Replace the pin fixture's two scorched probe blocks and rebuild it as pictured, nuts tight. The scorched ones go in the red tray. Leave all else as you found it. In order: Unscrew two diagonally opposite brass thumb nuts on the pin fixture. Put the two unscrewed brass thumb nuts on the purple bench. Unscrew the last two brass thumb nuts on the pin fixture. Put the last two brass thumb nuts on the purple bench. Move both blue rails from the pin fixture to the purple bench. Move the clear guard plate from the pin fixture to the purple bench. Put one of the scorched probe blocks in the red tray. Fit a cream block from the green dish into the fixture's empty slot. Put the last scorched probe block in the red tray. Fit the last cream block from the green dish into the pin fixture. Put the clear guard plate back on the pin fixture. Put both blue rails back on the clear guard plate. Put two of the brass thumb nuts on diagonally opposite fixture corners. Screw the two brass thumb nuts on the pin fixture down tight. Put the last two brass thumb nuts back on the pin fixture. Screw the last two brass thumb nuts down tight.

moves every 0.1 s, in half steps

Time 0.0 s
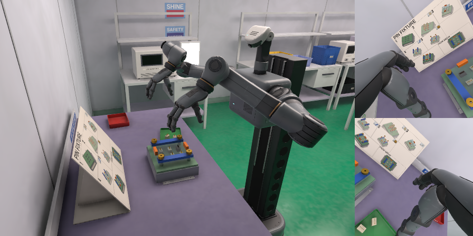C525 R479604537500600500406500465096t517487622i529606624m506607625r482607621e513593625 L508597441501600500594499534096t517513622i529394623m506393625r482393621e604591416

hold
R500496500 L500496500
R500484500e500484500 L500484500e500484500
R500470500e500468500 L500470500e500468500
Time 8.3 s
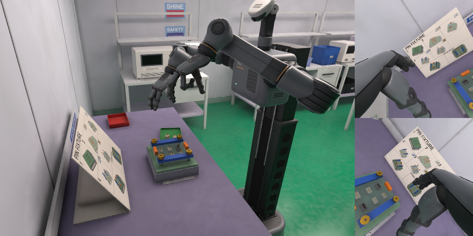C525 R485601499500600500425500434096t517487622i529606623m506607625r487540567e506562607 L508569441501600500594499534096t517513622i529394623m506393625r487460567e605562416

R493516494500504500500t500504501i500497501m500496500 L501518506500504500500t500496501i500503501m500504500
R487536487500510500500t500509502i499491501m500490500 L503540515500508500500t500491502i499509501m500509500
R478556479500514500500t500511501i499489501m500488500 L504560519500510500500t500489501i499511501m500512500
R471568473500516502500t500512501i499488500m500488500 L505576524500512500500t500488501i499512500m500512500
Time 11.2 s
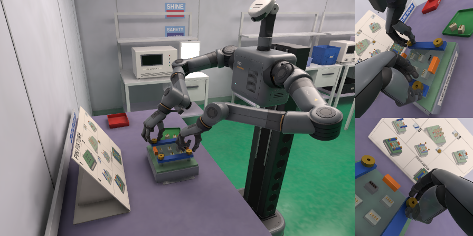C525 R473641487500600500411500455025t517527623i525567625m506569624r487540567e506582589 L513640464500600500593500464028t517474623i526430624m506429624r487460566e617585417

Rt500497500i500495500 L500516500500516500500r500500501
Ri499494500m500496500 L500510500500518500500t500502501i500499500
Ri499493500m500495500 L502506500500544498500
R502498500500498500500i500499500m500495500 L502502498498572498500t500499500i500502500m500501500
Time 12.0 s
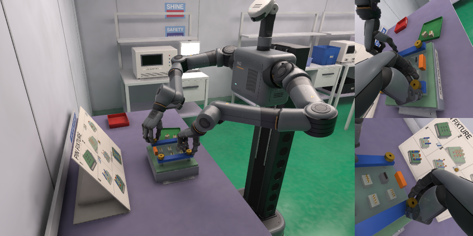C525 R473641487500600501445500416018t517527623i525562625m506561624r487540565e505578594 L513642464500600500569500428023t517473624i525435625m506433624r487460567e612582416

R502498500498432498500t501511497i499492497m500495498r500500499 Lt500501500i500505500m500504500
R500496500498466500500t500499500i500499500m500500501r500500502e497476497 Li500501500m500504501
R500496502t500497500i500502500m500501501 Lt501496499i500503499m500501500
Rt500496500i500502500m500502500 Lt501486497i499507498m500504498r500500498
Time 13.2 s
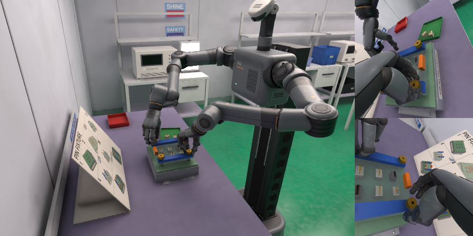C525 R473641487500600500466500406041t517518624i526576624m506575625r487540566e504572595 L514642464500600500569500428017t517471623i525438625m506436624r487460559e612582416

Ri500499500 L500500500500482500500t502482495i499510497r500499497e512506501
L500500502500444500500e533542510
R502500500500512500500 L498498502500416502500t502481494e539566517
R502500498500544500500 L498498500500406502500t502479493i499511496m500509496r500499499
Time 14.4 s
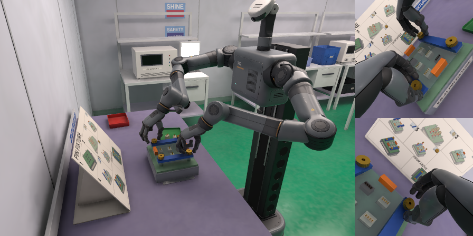C525 R472641488499600500410499456040t517518624i526575624m506575625r487540566e505579589 L513642464500600500600500495030t516477624i526431625m506430624r487459559e618597421

R498498498 L490498490t500507500m500494500r500501506
R489498487 L482498498t500503500m500497500r500500506
R479500485 L475500511r500500504
R473500502 L476500523r500500503
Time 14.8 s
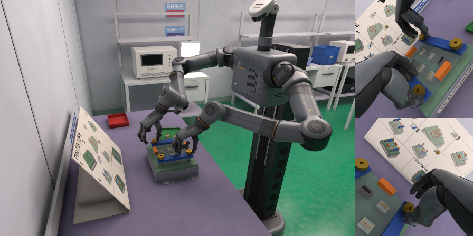C525 R469640486500600500410500455046t516512624i526575624m506575625r487540566e505579587 L509641464500600500600500495046t514488624i526425625m506425624r487460565e614598422

R468500513t501505499 L477500530t502495500
R464502506t501509499 L472500522t503491500
R463500490t501512499 L466500506t503488499
R478500472t502513499 L467502484t501487499
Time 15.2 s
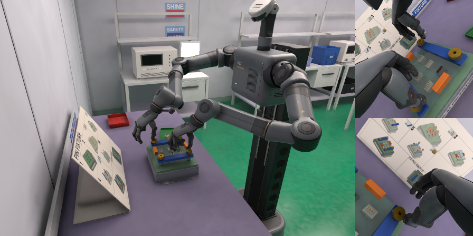C525 R463640487500600500410500456043t515516624i526575624m506575625r487540566e505579586 L504641468500600500600500495042t519483624i526425625m506425624r487460567e608601424

R497500458t504512499 L479502465t499489499
R517500463t503505499 L500502457
R532498475t502500500e502496484 L518500465t499502500
R534496495t500496501 L528498484t499506500
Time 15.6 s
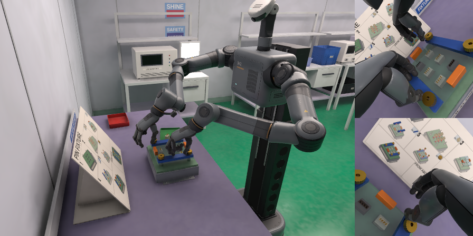C525 R467641479500600500410500455035t518524623i526575624m506575625r487540566e506579580 L504641460500600500600500495033t517474623i526425625m506425624r487460567e610599422

R525498516t499495501 L528498502t499508501
R511500531t499495501 L524500520t500509501
R504502536t497492501 L520500531t501510501
R497502530t494492501 L512500527t504508501
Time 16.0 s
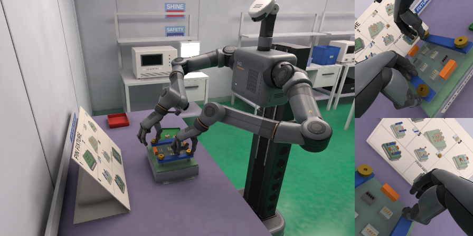C525 R470640483500600499411499455037t523521624i526575624m506575625r487540566e505579584 L509642462500600500600500495043t513485623i526425625m506425624r487460567e614598422

R493504523t492492500 L502498519
R490504516t491495500 L495498511t505500500
Rt492500499 Lt503498500
Rt495503499 Lt503495500
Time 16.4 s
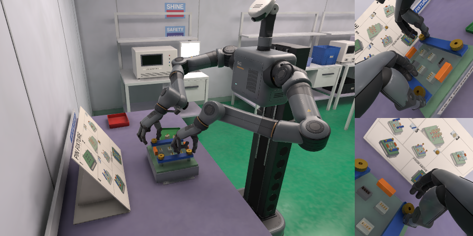C525 R469641486500600500410500456047t513512624i526575624m506575625r487540566e505579586 L509641464500600500600500495048t517490624i526425625m506425624r487460567e614599422

R498500498t498506499 L500500500t503492500
R496498501t500507500 L499500506t502490500
R483498511t501508500 L491500521t502490500
R470500516t502509500 L481500529t502489500
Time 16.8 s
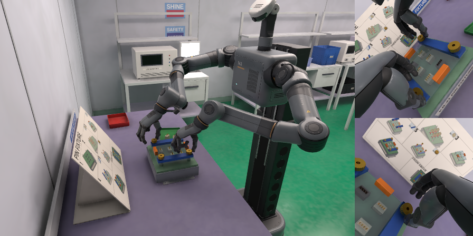C525 R468640487499600500410499456046t513513624i526575624m506575625r487540566e505579587 L509641466500600500600500495046t518488624i526425625m506425624r487460567e613600422

R464500506t503510500 L471500518t502488499
R468500489t504510500 L465500502t500488499
R484500470t504507500 L471500481
R503500462t502501500 L485500468t498499500
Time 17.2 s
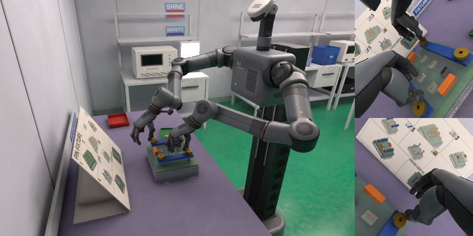C525 R462641484500600500410500456035t516523623i526575624m506575625r487540566e505579584 L502641465500600500600500495034t519476623i526425625m506425624r487460567e607601424

R520498466t502498500 L502500464t498504500
R529498480e502496484 L515498469t498506500
R531500499t501495500 L526500483t498508500
R525500516t500494500 L531502501t499509501
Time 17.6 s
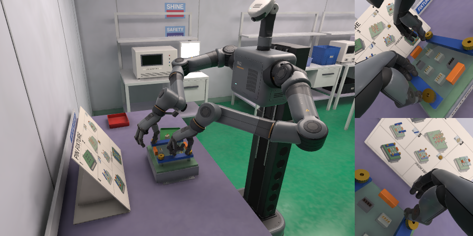C525 R468640480500600500410500456034t519524623i526575624m506575625r487540566e506579580 L505641459500600500600500495035t516477623i526425625m506425624r487460567e612599422

R513500532t499493500 L526500520t500509501
R499500539t497492501 L519500535t501509501
R482502541 L504500544t503506501
R467502538t492494500 L486498544t505501500
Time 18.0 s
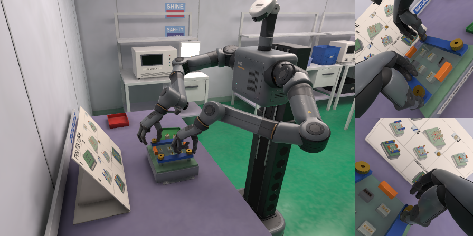C525 R469640485500600500411499455048t522511624i526575624m506575625r487540566e505579586 L509641465500600500600500495048t514490624i526425625m506425624r487460567e613600422

R456502521t491501499 L471498530t505496500
R460502497t492508499 L463500510t504492500
R478500472t497510500 L469502483t502491500
R501500459t501506500 L486500464t500492500
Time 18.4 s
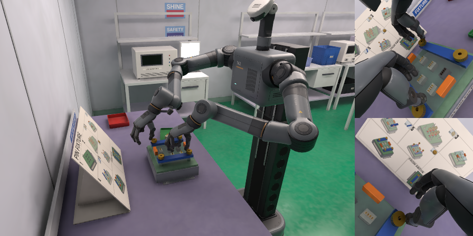C525 R462641485500600500410500456042t512517623i526575624m506575625r487540566e505579585 L502642466500600500600500495041t521483624i526425625m506425624r487460567e607602424

R521496462t503503500e503498470 L505498458t498495500
R535498471t506501500e501496478 L519500461t496498500
R540502489t507496501 L530502476t495503500
R535502508t506492502 L534502494t495507500
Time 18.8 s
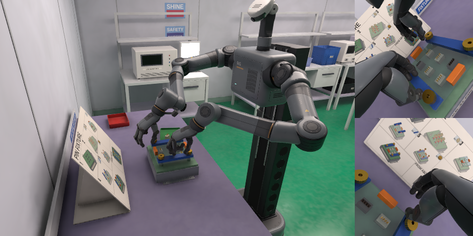C525 R468640480500600500410500455034t518524623i526575624m506575625r487540566e506579580 L505641459500600500600500495031t517473623i526425625m506425624r487460567e611599422

R520502529t503490502 L531502517t496510501
R501500541t500492501 L520500537t499511501
R480500543t498495500 L501500548t501508501
R466502533t495497500 L484500543t505503500
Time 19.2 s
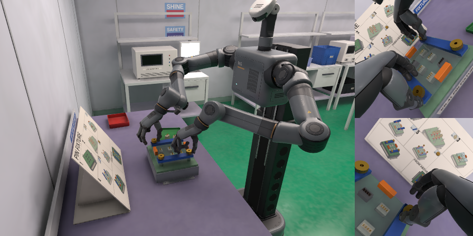C525 R469640485499600500411499455049t523510624i526575624m506575625r487540566e505579586 L509641465500600500600500495048t511490623i526425625m506425624r487460567e614600423

R459502517 L471500528t506498500
R462502497500502500500t493509500 L463500510t506492500
R475500474t496513500 L466500486t504488500
R495500460t499514499 L479500466t501487500
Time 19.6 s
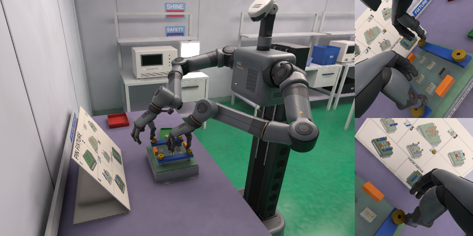C525 R462641485500600500410500457043t513515624i526575624m506575625r487540566e505579585 L502641467500600500600500495045t523486624i526425625m506425624r487460567e607602424

R518498457500498500500t501510499 L500500455t497489499
R533498464t504506499e503494480 L518502457t494493499
R541498483t506500500e500498492 L531504472t494499500
R536500506t506495501e499500514 L534502494t495504501
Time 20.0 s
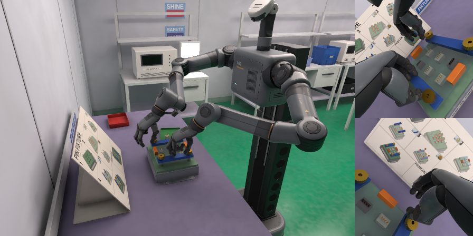C525 R468640480500600500411500455031t517528622i526575624m506575625r487540566e506579581 L505642459500600500600500495032t517473622i526425625m506425624r487460567e611599422

R518502529t503492502 L530500519t497507501
R507502541t501491502 L524500530t499508501
R509502541t498491501 L524500522t502508501
R510502539t494491501 L522500509t505505501
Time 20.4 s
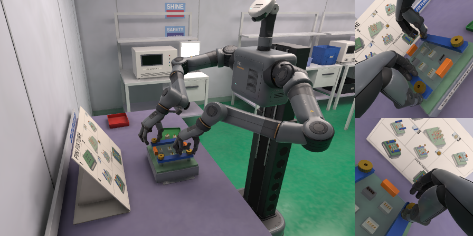C525 R471640486500600500410500455040t521518624i526575624m506575625r487540566e505579586 L511642462500600500600500495040t514482624i526425625m506425624r487460567e616599422

R505500524t493495500
Rt497500500 Lt502500500
Rt499502500 L500500498t501499500
R501502494t500503500 L503500497
